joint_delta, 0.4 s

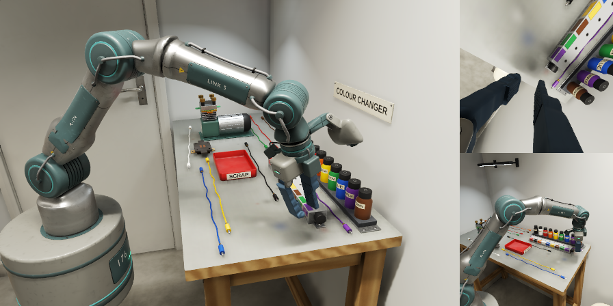R joints 16 35 74 13 59 34, 703 -150 103, 25 12 -96, 79 54 28, 30. Torso joints 36. Base. Camera 577 -801 506, -7 92 -39, 100 6 -4

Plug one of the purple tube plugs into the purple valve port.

R447597418499415716500 B500500500
